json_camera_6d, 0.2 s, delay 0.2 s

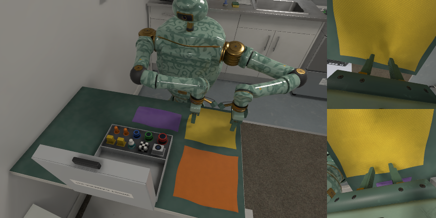R 159 46 1072, -2 72 69, -22 67 -71, 40. L 349 83 1037, -1 73 69, 22 -67 71, 40. Base. Camera 798, 1 -73 -69
{"right": {"position": [0.159, 0.046, 1.072], "rotation": [0.974, 0.168, -0.150, -0.224, 0.671, -0.707], "gripper": 0.040}, "left": {"position": [0.349, 0.083, 1.037], "rotation": [-0.974, -0.162, 0.156, 0.225, -0.669, 0.708], "gripper": 0.040}, "base": [0.000, 0.000, 0.000]}

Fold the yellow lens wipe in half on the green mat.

{"right": {"position": [0.158, 0.056, 1.081], "rotation": [0.974, 0.163, -0.155, -0.224, 0.667, -0.710], "gripper": 0.040}, "left": {"position": [0.349, 0.093, 1.046], "rotation": [-0.974, -0.162, 0.156, 0.225, -0.661, 0.716], "gripper": 0.040}, "base": [0.000, 0.000, 0.000]}
